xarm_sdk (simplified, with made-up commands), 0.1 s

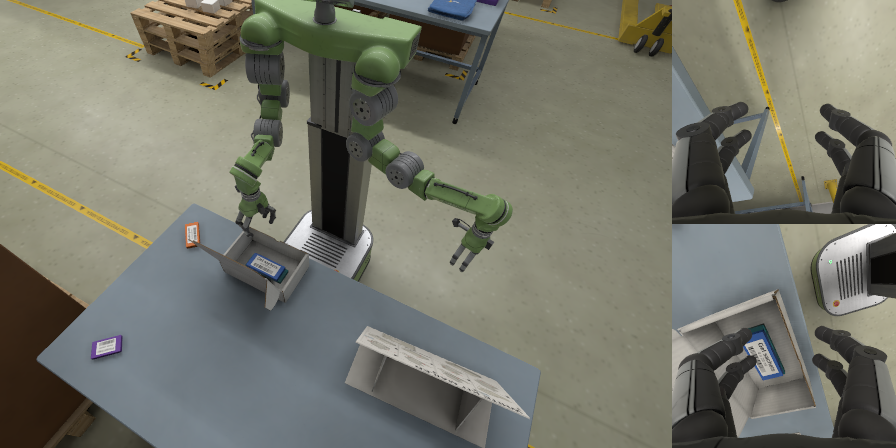R 439 -42 938, 4 1 -100, -95 30 -3, 70, tips 18 -43 146, 18 43 147, -18 43 147, -18 -43 146. L 206 642 924, 0 0 -100, -96 27 0, 80, tips 19 48 147, 18 -48 147, -18 -48 147, -18 48 147. Base. Camera 984 525 1959, -53 -26 -80, -47 88 2
right.set_servo_cartesian([439.1, -42.1, 937.5, -178.2, 1.4, -107.4])
right.set_gripper_position(471)
right.move_thumb(18.5, -43.2, 146.4)
right.move_index(18.4, 42.8, 146.9)
right.move_middle(-18.4, 42.8, 146.8)
right.move_ring(-18.4, -42.8, 146.4)
left.set_servo_cartesian([206.4, 642.3, 924.1, -179.9, -0.2, -105.7])
left.set_gripper_position(539)
left.move_thumb(18.7, 47.8, 146.7)
left.move_index(18.4, -48.2, 146.5)
left.move_middle(-18.4, -48.0, 146.7)
left.move_ring(-18.4, 47.5, 146.9)
base.move(0.0, 0.0, 0.0)

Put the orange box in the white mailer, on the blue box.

right.set_servo_cartesian([484.8, -75.2, 951.8, -175.0, 3.9, -112.3])
right.set_gripper_position(554)
right.move_thumb(18.5, -49.2, 146.4)
right.move_index(18.4, 48.9, 146.8)
right.move_middle(-18.4, 48.8, 146.7)
right.move_ring(-18.4, -49.0, 146.4)
left.set_servo_cartesian([206.6, 642.7, 923.8, -179.9, -0.2, -105.7])
left.set_gripper_position(538)
left.move_thumb(18.7, 47.6, 147.1)
left.move_index(18.4, -47.9, 146.5)
left.move_middle(-18.4, -47.7, 146.7)
left.move_ring(-18.4, 47.8, 146.9)
